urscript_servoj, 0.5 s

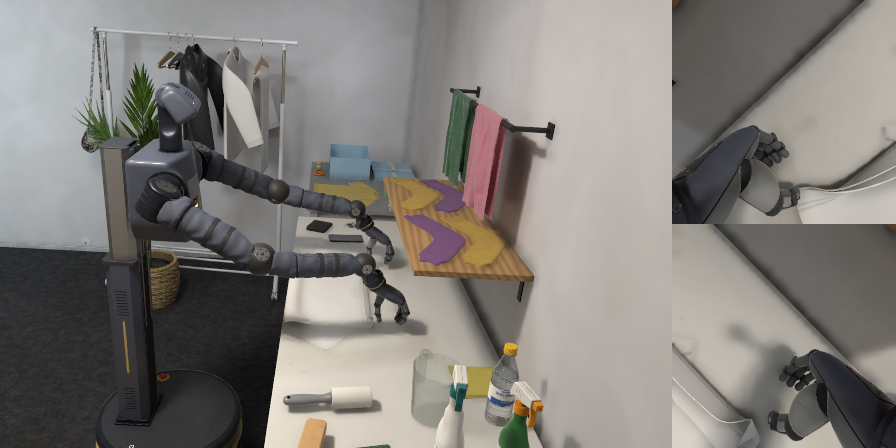R joints 62 11 -46 35 41 -51 3, 764 -191 142, -1 0 -100, 98 21 -1, 43, tips 15 18 124, 21 76 125, 4 76 125, -12 77 122, -28 79 109. L joints 62 19 -47 31 51 -46 -2, 764 263 141, -1 0 -100, -99 10 1, 43, tips 15 -18 124, 21 -76 125, 4 -76 125, -13 -76 122, -28 -78 109. Torso joints 689. Base. Camera 540 -1775 1042, 2 94 -35, 100 0 6
servoj([1.0833, 0.1835, -0.7944, 0.6131, 0.7090, -0.8895, 0.0607]) # right
rq_move(140) # right
set_thumb([0.015, 0.018, 0.124]) # right
set_index([0.021, 0.076, 0.125]) # right
set_middle([0.004, 0.076, 0.125]) # right
set_ring([-0.012, 0.077, 0.122]) # right
set_little([-0.028, 0.079, 0.109]) # right
servoj([1.0850, 0.3334, -0.8143, 0.5465, 0.8968, -0.8093, -0.0353]) # left
rq_move(141) # left
set_thumb([0.015, -0.018, 0.124]) # left
set_index([0.021, -0.076, 0.125]) # left
set_middle([0.004, -0.076, 0.125]) # left
set_ring([-0.013, -0.076, 0.122]) # left
set_little([-0.028, -0.078, 0.109]) # left
set_torso([0.689])
set_base([0.000, 0.000, 0.0000])

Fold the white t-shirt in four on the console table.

servoj([1.0464, 0.2924, -0.8194, 0.8835, 0.6601, -0.9112, 0.2083]) # right
rq_move(109) # right
set_thumb([0.015, 0.012, 0.124]) # right
set_index([0.021, 0.081, 0.125]) # right
set_middle([0.004, 0.082, 0.125]) # right
set_ring([-0.013, 0.083, 0.122]) # right
set_little([-0.028, 0.084, 0.109]) # right
servoj([1.0504, 0.4600, -0.8542, 0.8303, 0.8488, -0.8181, 0.1416]) # left
rq_move(110) # left
set_thumb([0.015, -0.012, 0.124]) # left
set_index([0.021, -0.082, 0.125]) # left
set_middle([0.004, -0.082, 0.125]) # left
set_ring([-0.013, -0.082, 0.122]) # left
set_little([-0.028, -0.084, 0.109]) # left
set_base([0.000, 0.000, -0.0004])
